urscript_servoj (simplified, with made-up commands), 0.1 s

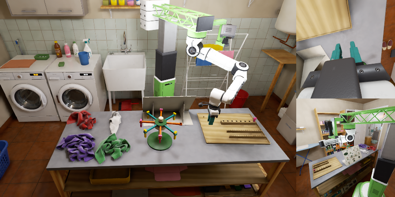R joints -35 78 102 97 -76 -79 -125, 761 -129 190, 0 0 -100, 87 -49 0, 26. Torso joints 587. Base. Camera 1481 -978 1074, -74 37 -56, 44 90 0
servoj([-0.6041, 1.3612, 1.7838, 1.6883, -1.3330, -1.3840, -2.1847])
rq_move(185)
set_torso([0.587])
set_base([0.000, 0.000, 0.0000])

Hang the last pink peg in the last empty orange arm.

servoj([-0.7498, 1.3703, 1.8189, 1.7103, -1.3338, -1.3596, -2.0719])
